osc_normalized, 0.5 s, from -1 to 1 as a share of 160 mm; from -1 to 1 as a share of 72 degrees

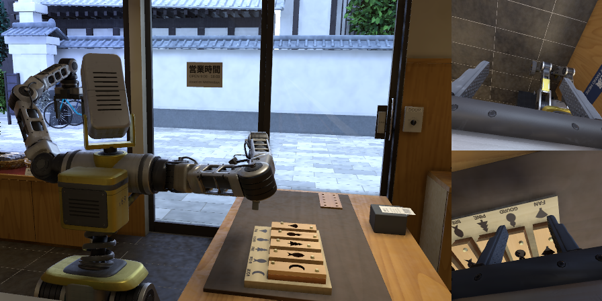R 184 -446 984, 0 0 -100, 100 5 0, 61. L 432 376 1220, 0 0 -100, 0 -100 0, 110. Base. Camera -1086 -583 1403, 96 19 -19, 19 -98 2

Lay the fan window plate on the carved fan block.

done
